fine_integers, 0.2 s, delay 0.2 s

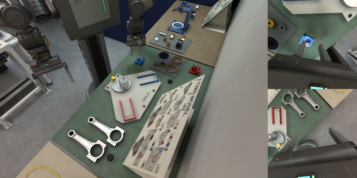R 453 -335 198, 40 -3 -91, -8 -100 0, 110. L 371 145 93, 3 -2 -100, -55 -84 0, 45. Base. Camera 984 -255 705, -51 31 -81, 55 84 -3
45267,-33524,19836,30538,-1295,6477,11000,37067,14453,9257,29976,-8899,614,4546,0,0,0

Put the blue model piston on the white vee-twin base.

45284,-33538,19846,30534,-1298,6476,11000,36269,16888,9123,30157,-8771,130,4546,3,0,4
